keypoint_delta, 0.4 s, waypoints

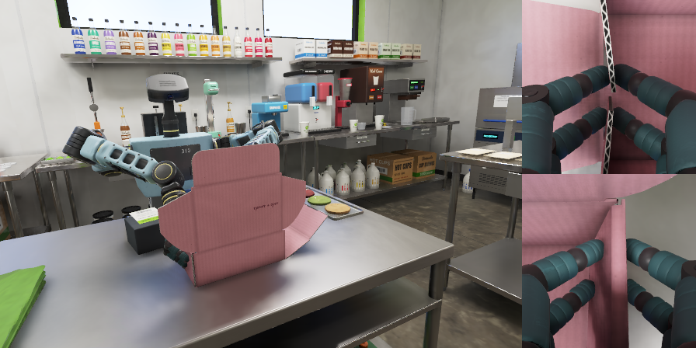R -171 339 622, 34 71 -62, -88 0 -48, 9, tips 18 -9 128, 19 16 129, -19 16 129, -19 -18 128. L 1 351 754, 19 91 -38, -89 -1 -47, 0, tips 19 8 130, 19 -6 127, -19 -7 126, -19 7 126. Base. Camera 390, -1 24 97, 100 5 0

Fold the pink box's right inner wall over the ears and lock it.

R499496500492500495508500504t500518490i500475487m500478489r500515494 L500501500t500491496i500509495m500512494r500488494 B500500500
